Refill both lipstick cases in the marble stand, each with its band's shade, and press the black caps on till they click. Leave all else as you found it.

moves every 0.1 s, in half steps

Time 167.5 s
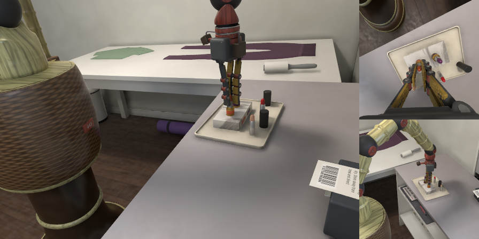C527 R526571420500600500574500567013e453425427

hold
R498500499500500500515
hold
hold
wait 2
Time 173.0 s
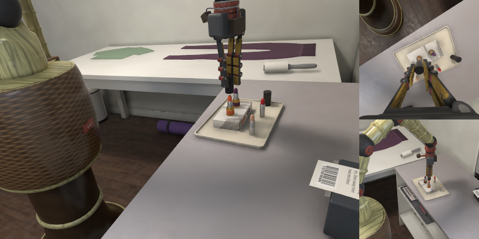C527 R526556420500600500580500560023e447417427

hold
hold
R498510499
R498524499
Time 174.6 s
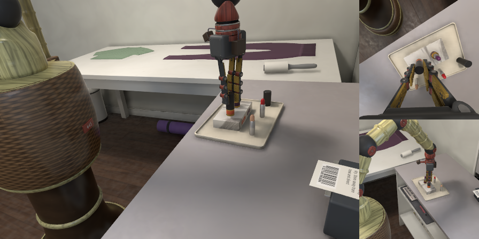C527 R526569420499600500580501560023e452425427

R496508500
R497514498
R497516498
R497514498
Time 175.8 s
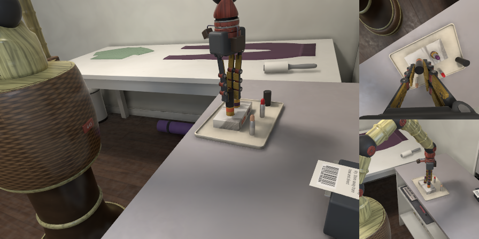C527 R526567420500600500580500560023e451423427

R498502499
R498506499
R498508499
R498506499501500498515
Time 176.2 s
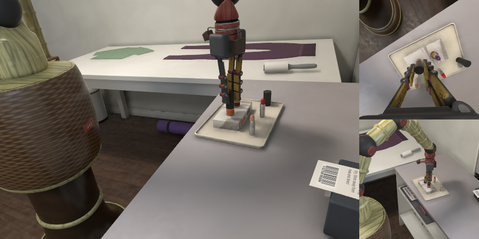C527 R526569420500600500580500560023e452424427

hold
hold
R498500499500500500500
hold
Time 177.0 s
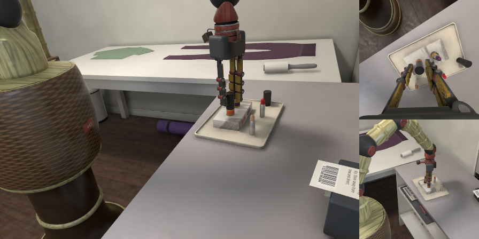C527 R526569420500600500580500560038e452424427

hold
hold
hold
R497474498
R498450499
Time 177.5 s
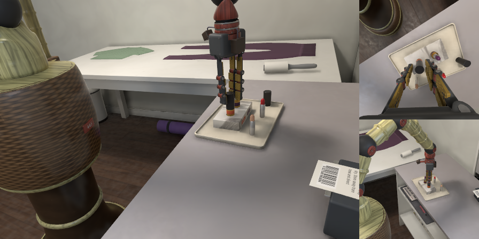C527 R526568420500600500580500560038e451424427

R505426503
R512422511
R538442526
R562474541
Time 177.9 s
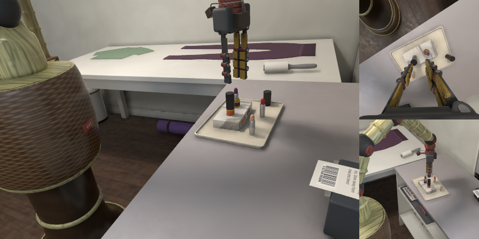C527 R532553424501600500580500559038e448418429

R573506550
R575522551
R569534548
R564538545
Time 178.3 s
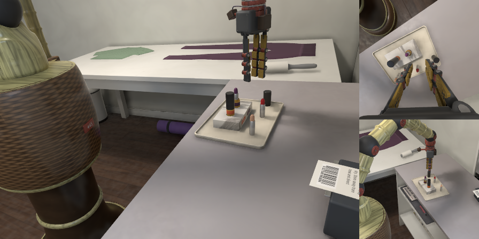C527 R548559435499600500580501560038e459429434

R559542542
R556544538
R545542530
R530536519
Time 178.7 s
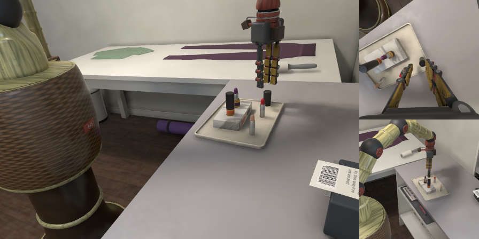C527 R559569442499600500580501560038e468443438

R515522511
R504512505
hold
hold
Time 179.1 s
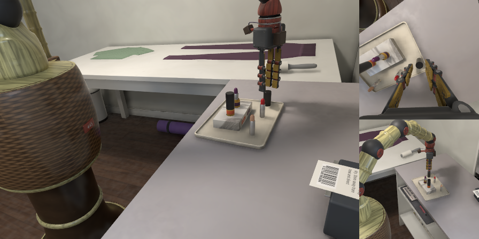C527 R561572444500600500580500560038e470447439

hold
hold
R498512499
R498526499
R498534499
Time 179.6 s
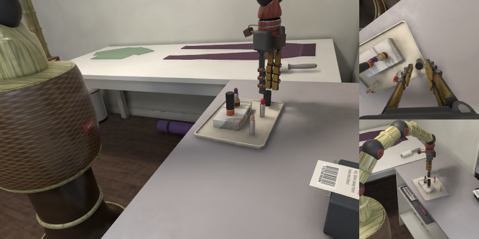C527 R561575444500600500580500560038e471449439

R499532497500500500462
R497524498
R497514498
hold
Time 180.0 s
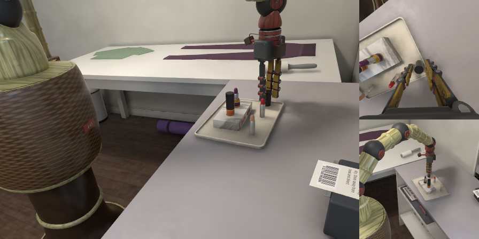C527 R561581444500600500580500560036e472453439

hold
hold
hold
hold
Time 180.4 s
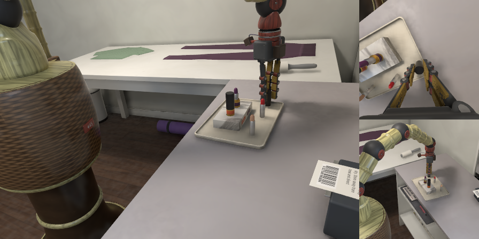C527 R561581443500600500580500560023e472454439

hold
R497474498
R492452498
R472434489
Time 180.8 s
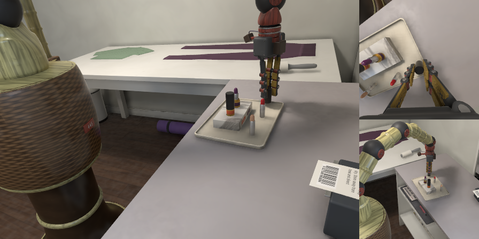C527 R561577443500600500580500560023e471450439

R447432480
R434430475
R430436474
R428444473
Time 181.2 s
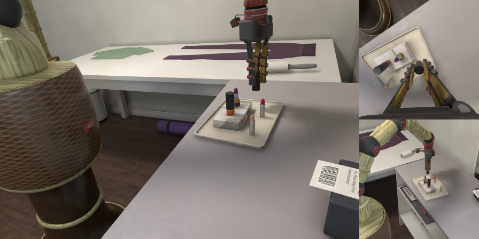C527 R548563439501600500580499560023e461433436

R429450472
R436460475
R449472481
R466490488
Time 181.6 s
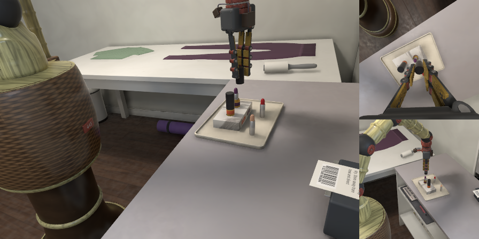C527 R535555434501600500580499560023e451421434

R482502492
R491506495
hold
R497498498
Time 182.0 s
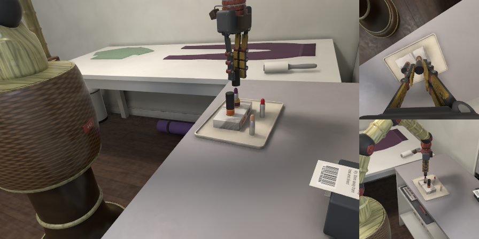C527 R533556433500600500580500560023e451421434

hold
hold
R498510499
R498524499
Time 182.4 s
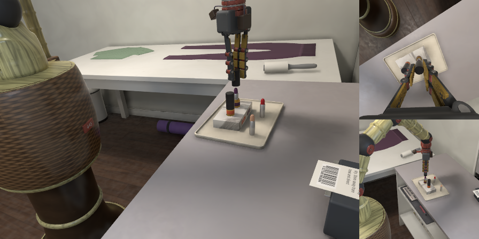C527 R533557433500600500580500560023e451421434

R497536498
R498538499
R497534498
R497522498
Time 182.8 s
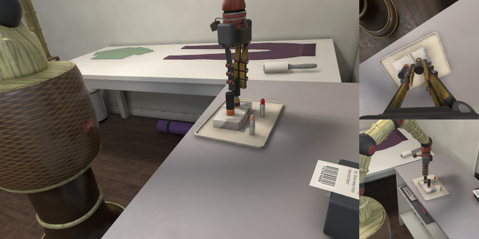C527 R533564433499600500580501559022e454426434

R497514498
R498512499
R498512499
R498510499
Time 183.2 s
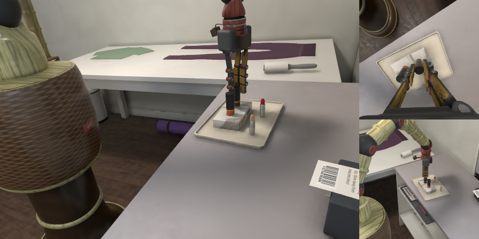C527 R533569433500600500580500559022e456428434

R497506498
hold
hold
R497510498
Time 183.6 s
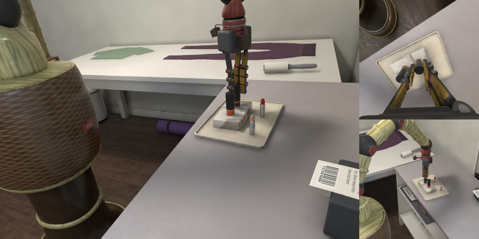C527 R533569433500600500580500560022e456428434

R498514499
hold
hold
R497504498
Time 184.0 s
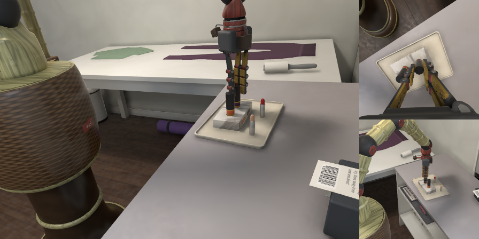C527 R533569433499600500580501559022e456429434

R497494498
R498486499
R498482499
R498480499
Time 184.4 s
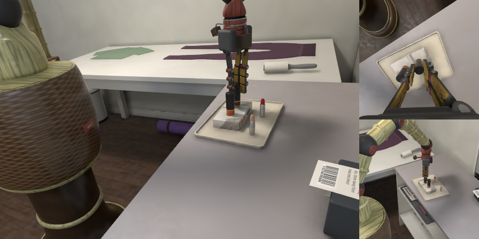C527 R533568433499600500580501559022e455427434

hold
hold
R498496499
hold
hold
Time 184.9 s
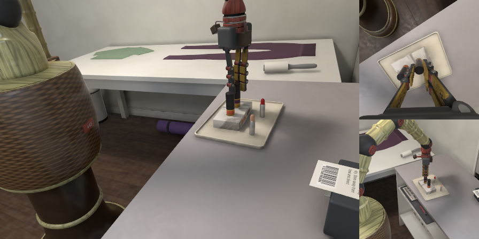C527 R533567433499600500580501560022e455427434

R498502499
R498508499
R498510499
R498506499501500498516
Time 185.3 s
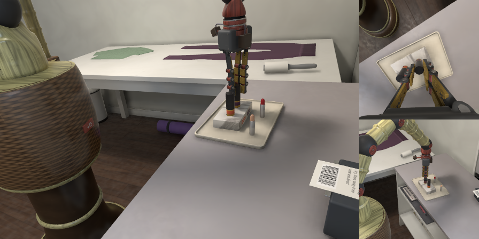C527 R533569433499600500580501560022e456428434

hold
R498498499
hold
hold
